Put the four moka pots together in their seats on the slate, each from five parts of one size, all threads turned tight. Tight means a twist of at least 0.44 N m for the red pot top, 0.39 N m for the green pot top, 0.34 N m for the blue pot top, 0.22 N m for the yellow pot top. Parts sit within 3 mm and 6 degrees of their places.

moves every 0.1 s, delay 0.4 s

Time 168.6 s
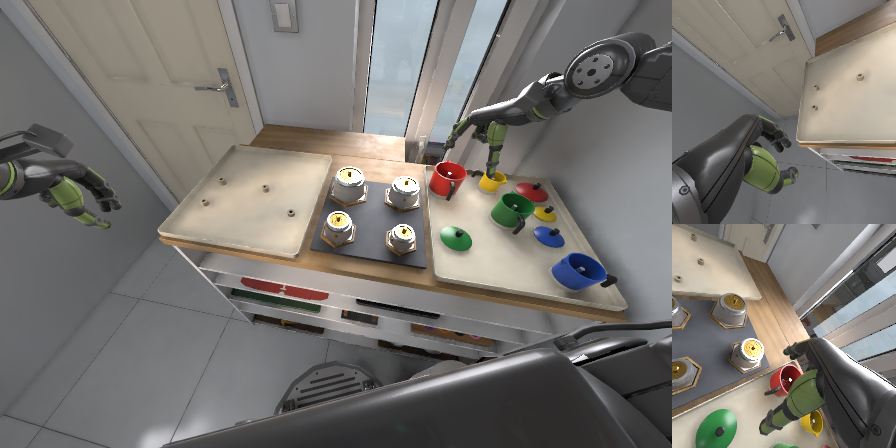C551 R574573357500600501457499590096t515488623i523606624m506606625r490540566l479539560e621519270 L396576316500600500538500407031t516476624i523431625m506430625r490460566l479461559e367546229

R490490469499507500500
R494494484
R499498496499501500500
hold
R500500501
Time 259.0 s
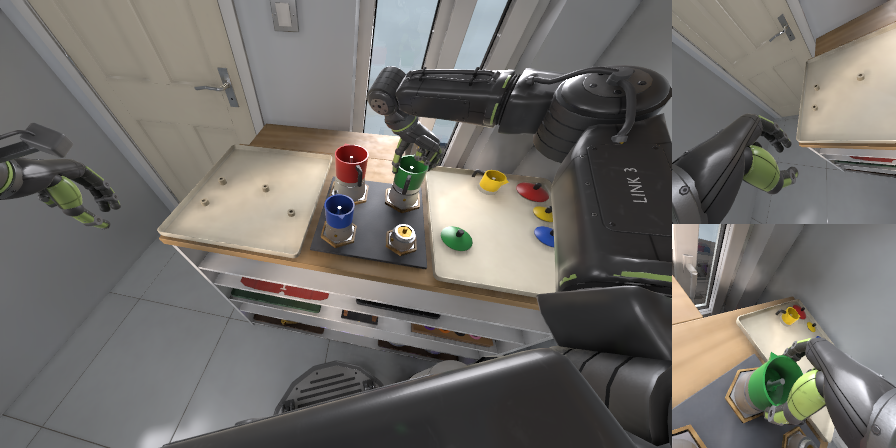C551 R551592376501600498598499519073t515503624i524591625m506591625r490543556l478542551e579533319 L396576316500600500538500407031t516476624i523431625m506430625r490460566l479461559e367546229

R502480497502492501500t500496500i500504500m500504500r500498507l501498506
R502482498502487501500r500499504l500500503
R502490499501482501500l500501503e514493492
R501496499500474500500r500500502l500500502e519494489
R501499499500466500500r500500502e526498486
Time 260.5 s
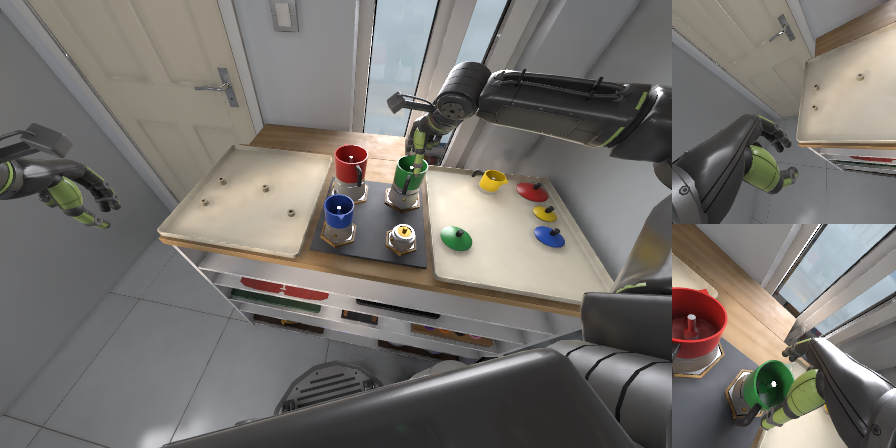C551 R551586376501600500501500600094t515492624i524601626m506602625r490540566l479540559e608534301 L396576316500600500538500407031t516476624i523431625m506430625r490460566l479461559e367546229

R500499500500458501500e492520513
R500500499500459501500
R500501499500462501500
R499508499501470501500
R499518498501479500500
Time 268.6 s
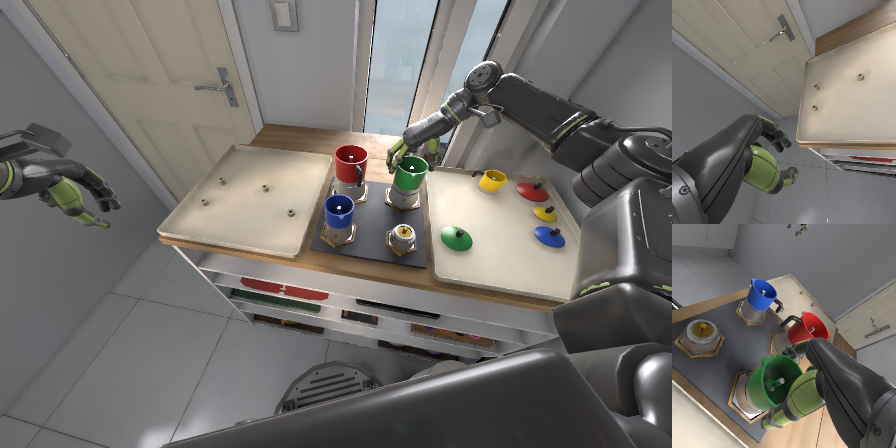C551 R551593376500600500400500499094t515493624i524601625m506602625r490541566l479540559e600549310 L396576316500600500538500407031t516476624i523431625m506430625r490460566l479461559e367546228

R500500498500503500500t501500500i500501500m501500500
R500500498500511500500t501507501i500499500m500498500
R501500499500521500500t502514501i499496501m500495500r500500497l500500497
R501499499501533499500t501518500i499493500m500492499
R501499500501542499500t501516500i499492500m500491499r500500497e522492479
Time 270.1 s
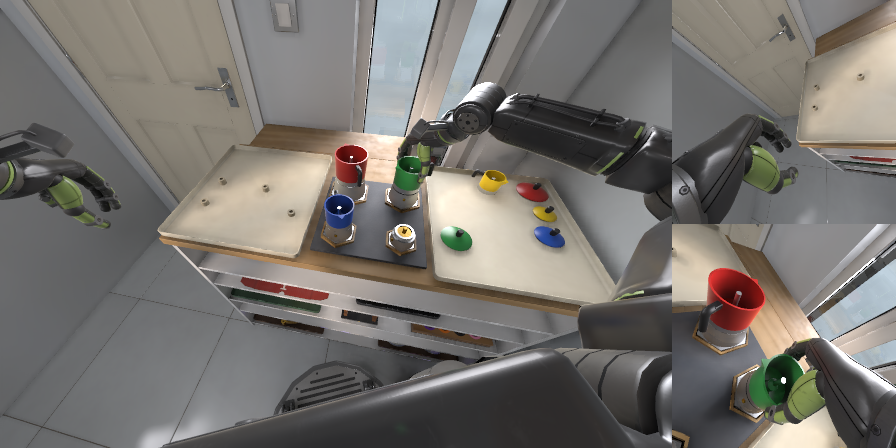C551 R551594376500600500473500596072t515503625i524591625m507591625r491540559l479540553e613544299 L396576316500600500538500407031t516476624i523431625m506430625r490460566l479461559e367546229

R501500500500552499500
R501501499500553499500e458498527
R501501498499552500500t503518500r500501499e457492523
R501501498499546500500e460486517
R500501498499535499500e466484511
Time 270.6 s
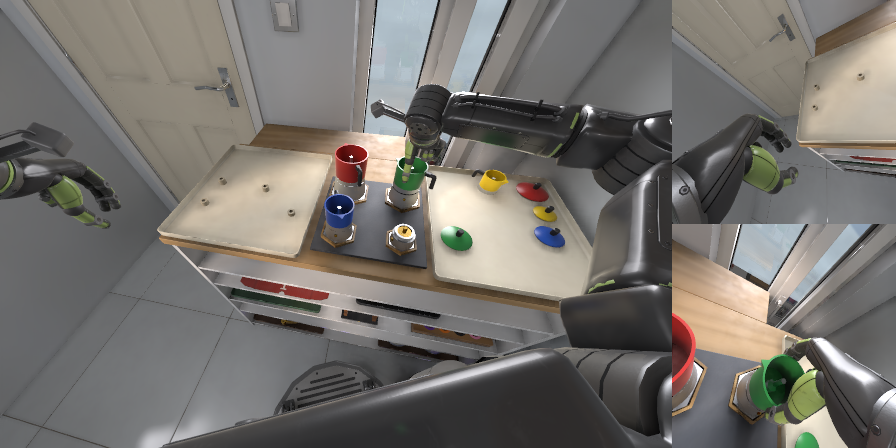C551 R551594376500600501561500580072t514503624i524590626m507590625r490542556l478542551e600541310 L396576316500600500538500407031t516476624i523431625m506430625r490460566l479461559e367546229

R500501498500521499500
R501501499500510500500e489496503
R501501499
hold
hold
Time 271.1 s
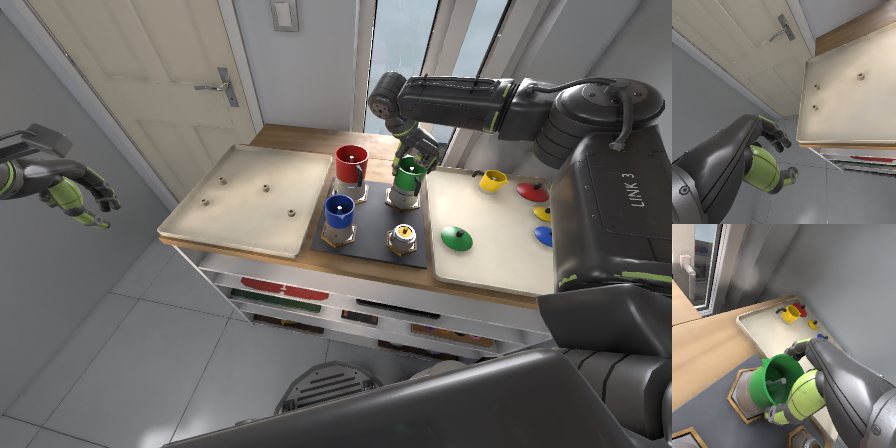C551 R551594376501600500599499513072t514503625i524590626m507590625r490543556l478542551e581536319 L396576316500600500538500407031t516476624i523431625m506430625r490460566l479461559e367546229

R501501499499499500500t501509500i500496500m500495500
R501500499t499500500i500499500m500499500
R500500499500499500500t500498500i500502500m500502500
Rt500496500i500504500m500504500e498494499
R500499499t500491500i500510500m500511500r500499502l500499501
R501494499500499500500r500498506l500500503
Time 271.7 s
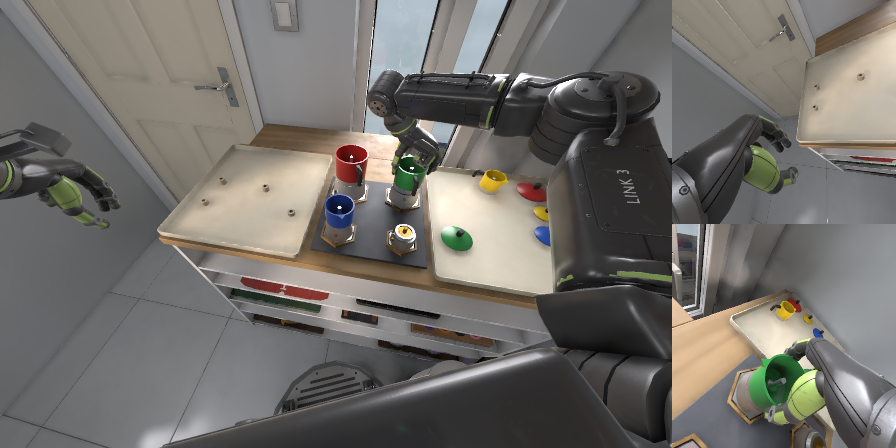C551 R551594376500600500600499508073t515503624i524591625m506590625r490543556l478542551e578534320 L396576316500600500538500407031t516476624i523431625m506430625r490460566l479461559e367546229

R501484499500496500500m500506500r500498506l500499504e501490497
R502476499500492500500r500498504l501497504e504485494
R502480498500487500500r500500504l501498504
R501490498500482501500l501499504
R501496500500474501500r500501503
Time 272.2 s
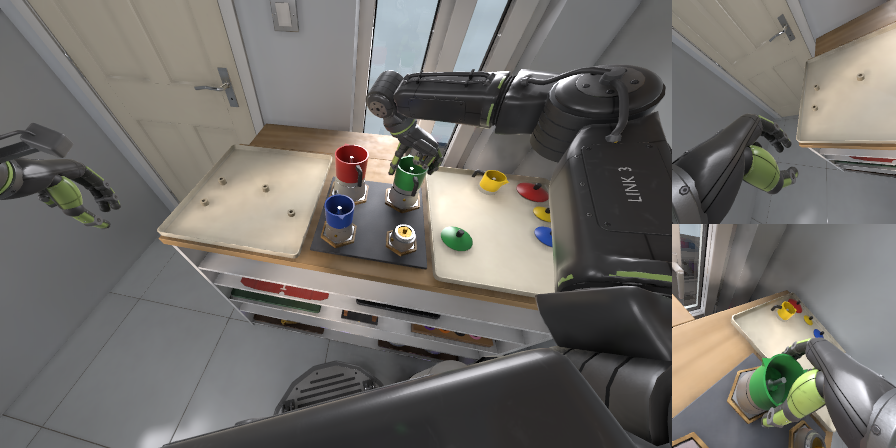C551 R551594376501600500600499510092t515493624i524600625m507600625r490541558l478541552e578533319 L396576316500600500538500407031t516476624i523431625m506430625r490460566l479461559e367546228

R501498500500466500500r500500502
R501499499500459500500l500500501
R501499499500455501500
R502499499500454501500
R501499499500453500500e534510477
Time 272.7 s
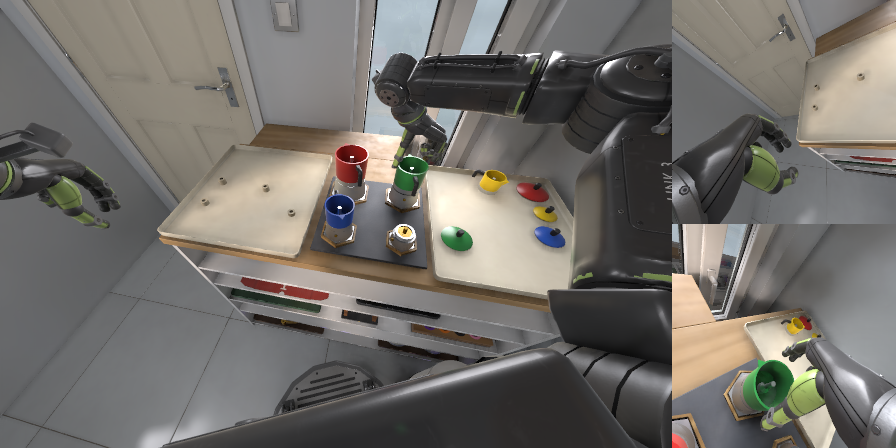C551 R551586376500600500592500539095t515492624i524602625m507602625r490541565l479539559e585528315 L396576316500600500538500407031t516476624i523431625m506430625r490460566l479461559e367546229

R501499500500453500500
R501499500500452500500
R501500499499454501500
R501499499499456501500e513508488
R501499499500458501500
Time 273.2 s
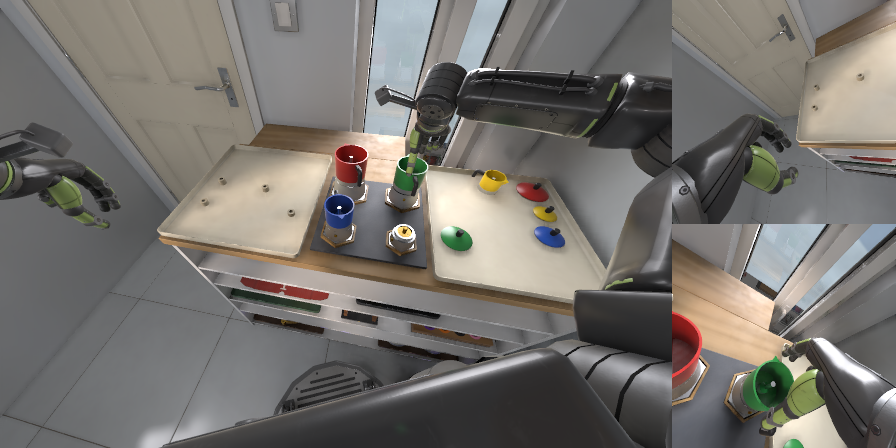C551 R551586376500600500534500594094t515492624i524601625m507601625r490540566l479539560e603531305 L396576316500600500538500407031t516476624i523431625m506430625r490460566l479461559e367546229

R500498500500460501500
R500499499500459501500
R500499499500456501500e491518514
R500500499500455500500
R500500499500458501500
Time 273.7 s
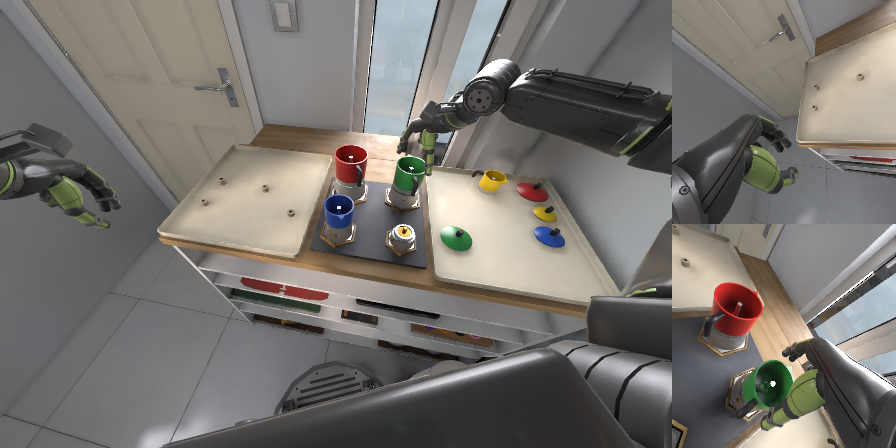C551 R551586376501600500452500588094t515492624i524601625m507601625r490540566l479539560e612537297 L396576316500600500538500407031t516476624i523431625m506430625r490460566l479461559e367546229

R499503498501465501500
R499513498501475500500
R500519498500484500500
R501514499500492500500
R501507499
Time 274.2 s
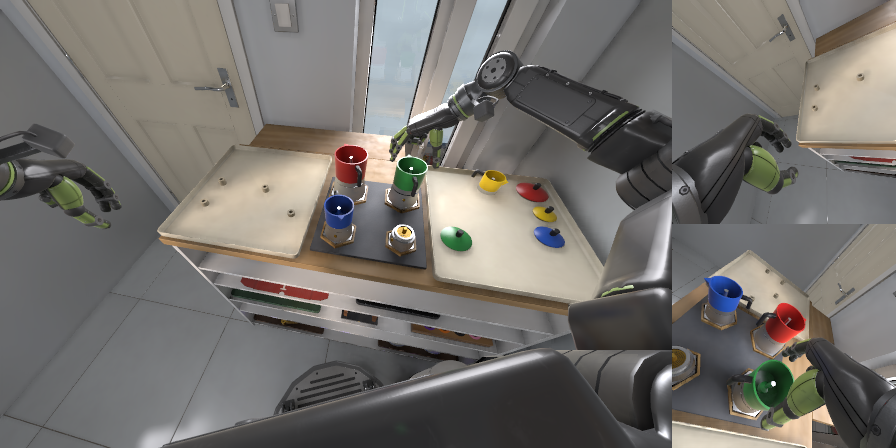C551 R551587376500600500404500529094t515492624i524601625m507601625r490540566l479539560e606545305 L396576316500600500538500407031t516476624i523431625m506430625r490460566l479461559e367546229

hold
R500499499500500500500
R500499499
R500499499
Rt500509500i500490500m500491500
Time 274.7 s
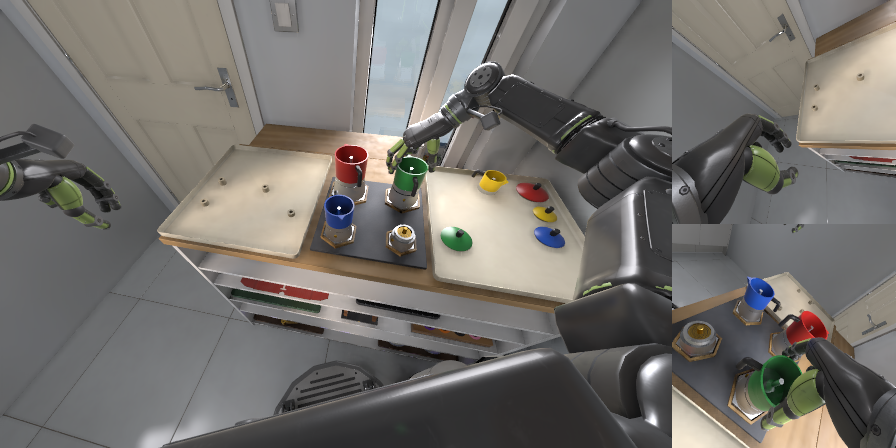C551 R551594376500600500400500502094t515492624i524601625m507601625r490540566l479539560e601548309 L396576316500600500538500407031t516476624i523431625m506430625r490460566l479461559e367546228

R500498499500501500500t500512500i500488500m500488500
R500498499500502500500t500511500i500489500m500488500
Rt500510500i500491500m500489500
R501498499500505500500t500503501i499499500m500499500
R501499499500513499500t501510501i499496501m500497500r500500497l500500498
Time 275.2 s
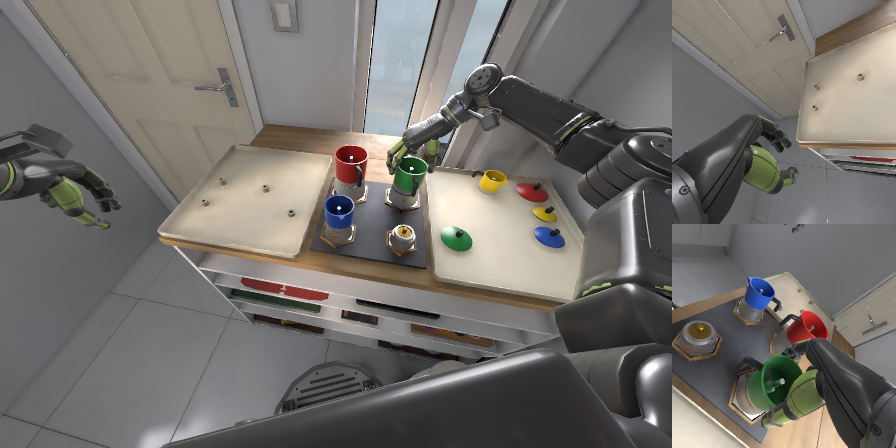C551 R551594376500600500400500502084t515497625i524595626m506597625r490540566l479539560e601548309 L396576316500600500538500407031t516476624i523431625m506430625r490460566l479461559e367546228

R501499500501524499500t502518501i499494501m499494500l501500497e516495486
R501500500501535499500m499493499r500500497
R501500499500542500500i499492500m499491499r500500497l501501497
R501500499500543500500t501516500i499491500r500500497
R500500500500542500500l500500498e509488488
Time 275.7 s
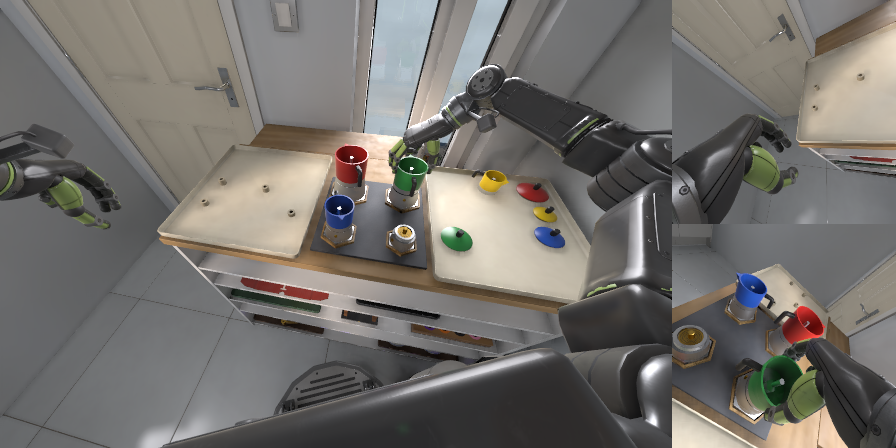C551 R551594376501600500401501517074t514502625i524591626m507591625r490540564l479539559e604548308 L396576316500600500538500407031t516476624i523431625m506430625r490460566l479461559e367546228

R500500500500541500500r500500497l500500498
R501500499500540500500
R500501499500542500500r500501497l500501498e495500506
R500501500500545499500
R500501500500548499500
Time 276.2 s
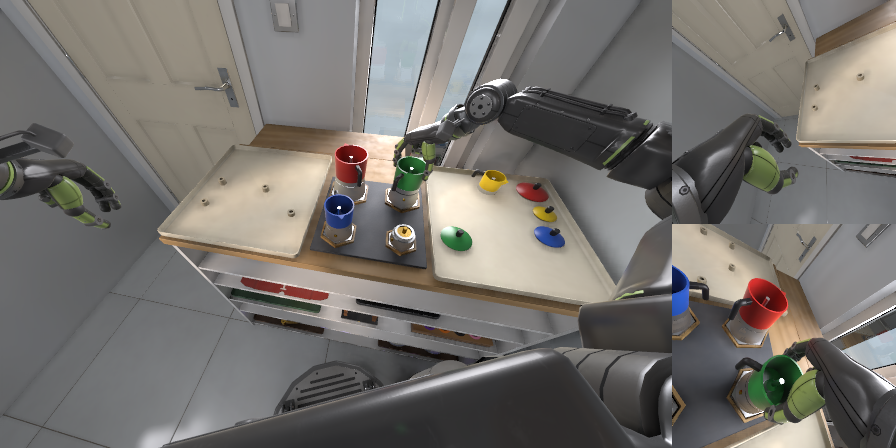C551 R551593376500600500439500579073t515503625i524590626m506591625r490540560l479540555e613544299 L396576316500600500538500407031t516476624i523431625m506430625r490460566l479461559e367546229

R500501500501549500500r500501499l500501499
R500501500501550500500
R501501499500549499500e465491526
R501501499499549499500t503517500i499493500m501493500r499501499l500501499e461488525
R501501499499548499500
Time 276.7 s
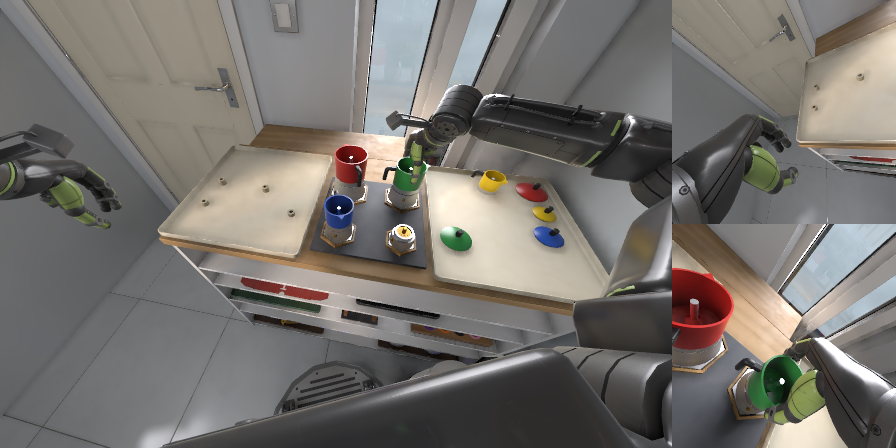C551 R551594376500600500516500599073t514502625i524590626m506590625r490541557l479541552e608542303 L396576316500600500538500407031t516476624i523431625m506430625r490460566l479461559e367546229

R500501499500544499500
R500501499500534500500e471498514
R500501499500523500500e479493508
R501501499499511500500t505516500m500492499r500501500
R501501499499503500500
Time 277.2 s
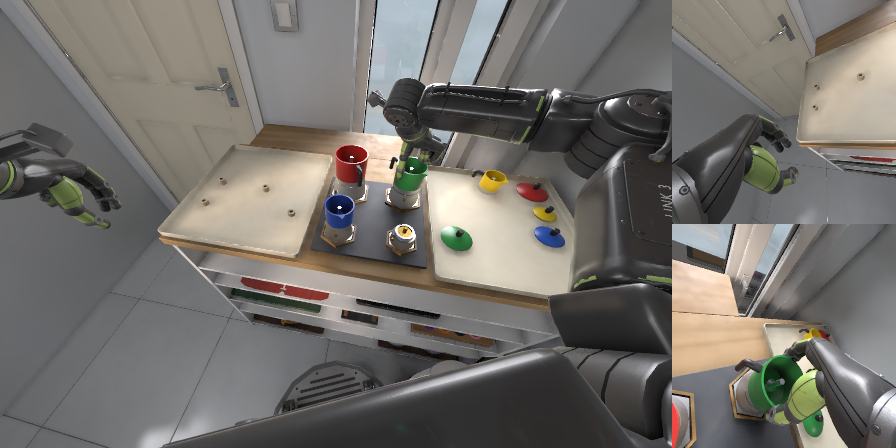C551 R551594376500600500587500550073t513502625i524590626m506590625r490542556l478542551e591538315 L396576316500600500538500407031t516476624i523431625m506430625r490460566l479461559e367546229

hold
hold
Rt502509501i500496500m500496500
R500500499499499500500t500501500i500499500m500499500
Rt500498500i500502500m500502500
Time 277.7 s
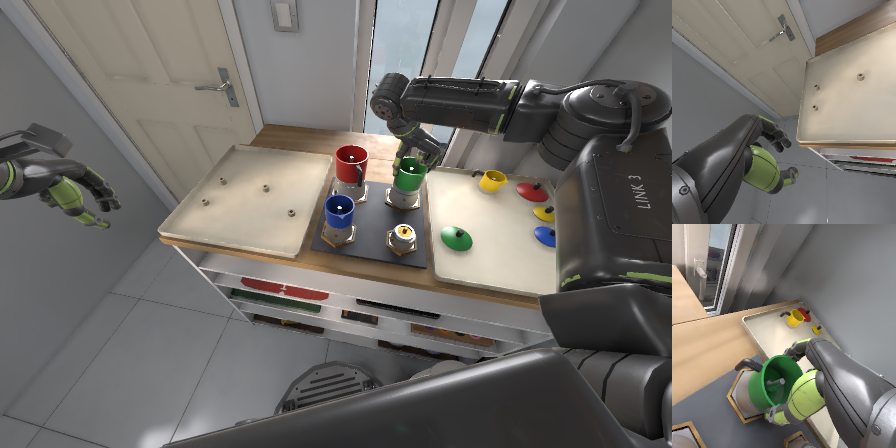C551 R551594376500600501597499524073t514503624i524590626m506590625r490543556l478542551e583536319 L396576316500600500538500407031t516476624i523431625m506430625r490460566l479461559e367546229

Rt500496500i500504500m500504500
R500499499t500491500i500510500m500510500r500499502l500499501
R501495499500499500500t501492500i500507500m500510500r500498503l501498503
R501486499500496500500i500506500m500506500r500497505l501498506e501487496
R501479498500492500500r500499506l500499503e503479493
R501482498500487500500i500501500r500500504l500500502
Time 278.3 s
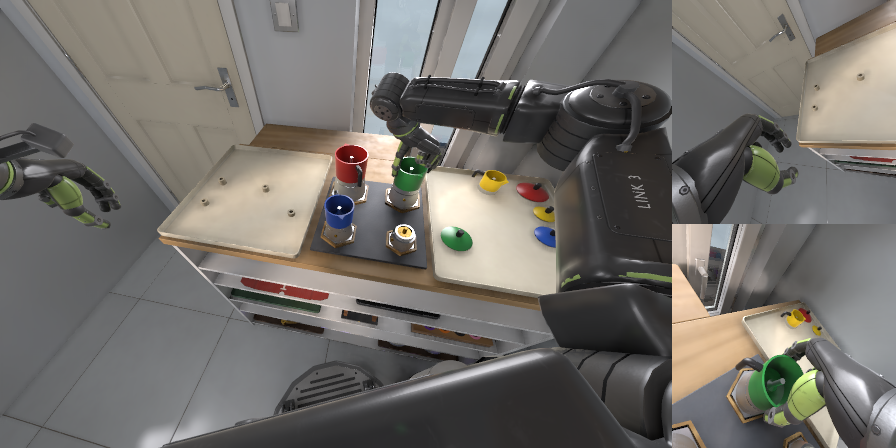C551 R551594376501600500597499525080t514499624i524593626m506594625r490543556l478542551e582536319 L396576316500600500538500407031t516476624i523431625m506430625r490460566l479461559e367546229

R501490499500482501500r500501503l500500502
R501496499500474501500r500500502
R501499499500466500500r500500502
R501500500500459500500l501500502
R501499500500454501500r500499501
